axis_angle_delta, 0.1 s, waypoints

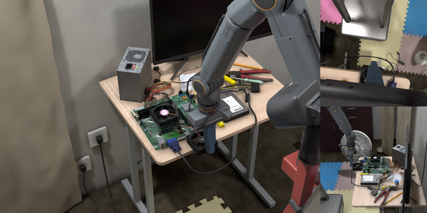R 452 134 29, -8 0 -100, 0 100 0, 0. Camera -564 814 1312, 67 -33 -67, -48 -88 -4

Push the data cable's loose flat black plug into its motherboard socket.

position: -0.1 -0.4 1.8; rotation: -0.26 -0.90 0.35 0.4; gripper: 0.1
